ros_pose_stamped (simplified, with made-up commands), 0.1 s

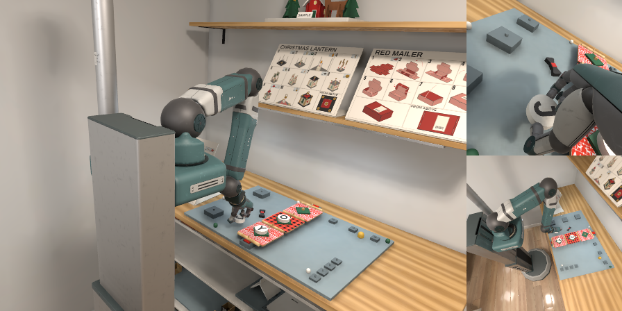R 430 119 917, 2 25 -97, 100 -8 0, 28, tips 16 17 107, 17 75 107, 6 45 64. Base. Camera -484 -718 1582, 68 66 -30, 71 -70 5
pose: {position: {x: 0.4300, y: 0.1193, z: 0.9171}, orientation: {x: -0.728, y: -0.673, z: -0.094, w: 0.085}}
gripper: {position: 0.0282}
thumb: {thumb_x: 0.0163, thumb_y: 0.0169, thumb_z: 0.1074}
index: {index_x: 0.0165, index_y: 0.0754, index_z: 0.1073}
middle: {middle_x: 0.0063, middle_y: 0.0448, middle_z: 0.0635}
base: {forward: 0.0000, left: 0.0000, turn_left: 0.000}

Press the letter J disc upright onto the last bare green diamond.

pose: {position: {x: 0.4553, y: 0.1351, z: 0.9068}, orientation: {x: -0.721, y: -0.681, z: -0.092, w: 0.086}}
gripper: {position: 0.0130}
thumb: {thumb_x: 0.0165, thumb_y: 0.0218, thumb_z: 0.1067}
index: {index_x: 0.0171, index_y: 0.0703, index_z: 0.1059}
middle: {middle_x: 0.0063, middle_y: 0.0443, middle_z: 0.0639}
